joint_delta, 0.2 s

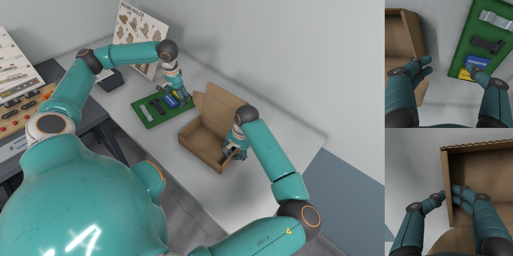R joints 83 41 -60 93 82 -98 -25, 481 -86 57, -2 0 -100, -3 100 0, 4, tips 0 -11 144, 12 10 146, -12 11 146. L joints 80 66 -50 104 90 -99 -34, 480 235 140, 8 -3 -100, -2 100 -3, 65, tips 0 42 145, 12 -40 146, -12 -40 146. Torso joints 475. Base. Camera 76 -247 759, 44 42 -80, 71 -71 2

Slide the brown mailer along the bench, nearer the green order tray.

R498502500505499500504496t500517492i500486494m500487495 L500501501505500500503501t500500500i500500500m500500500 B503501500
